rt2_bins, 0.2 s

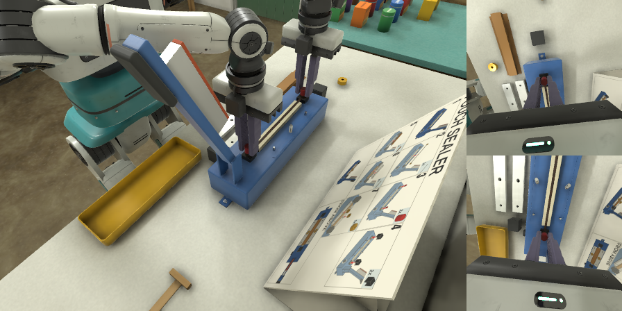R 507 34 906, 0 0 -100, 100 8 0, 17. L 489 283 905, 0 0 -100, 100 8 0, 17. Camera 804 -300 1385, -48 46 -75, 74 67 -6

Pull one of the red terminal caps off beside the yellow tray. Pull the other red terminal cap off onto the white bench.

0 128 128 133 128 128 128 255 128 128 133 128 128 128 255
